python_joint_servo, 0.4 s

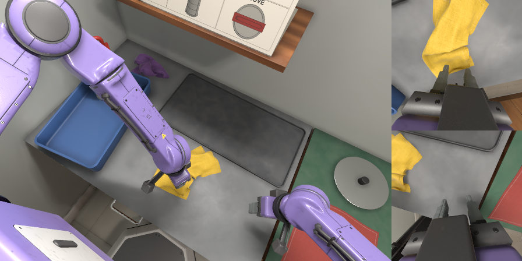R joints 98 59 53 116 -77 -60 45, 418 -210 102, 0 20 -98, 43 -88 -18, 45. L joints 109 9 39 114 -78 -44 83, 364 53 76, 0 -3 -100, -40 -92 3, 38. Torso joints 833. Base. Camera 219 -79 798, 40 22 -89, 55 -84 4
right.servo_j([1.712, 1.028, 0.917, 2.025, -1.344, -1.046, 0.783])
right.gripper.move(0.045)
left.servo_j([1.905, 0.165, 0.683, 1.982, -1.354, -0.767, 1.442])
left.gripper.move(0.038)
torso.move(0.833)
base.move(0.000, 0.000, 0.000)

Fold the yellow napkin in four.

right.servo_j([1.713, 1.030, 0.917, 2.026, -1.342, -1.047, 0.783])
left.servo_j([1.863, 0.137, 0.717, 1.941, -1.351, -0.843, 1.138])
